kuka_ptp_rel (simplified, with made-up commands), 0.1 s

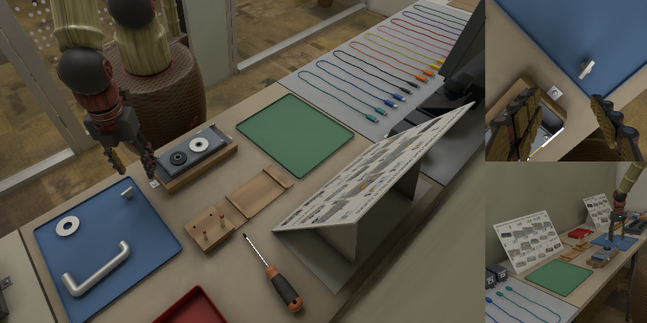R joints 47 -10 53 97 2 41 6, 338 -322 911, 1 1 -100, -82 -58 -2, 63. Torso joints 185. Base. Camera 826 -517 1479, -39 50 -77, 80 60 -1

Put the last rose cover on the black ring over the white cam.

PTP_REL {A1 2.49, A2 2.69, A3 -0.61, A4 -2.60, A5 -0.52, A6 0.80, A7 -2.54}
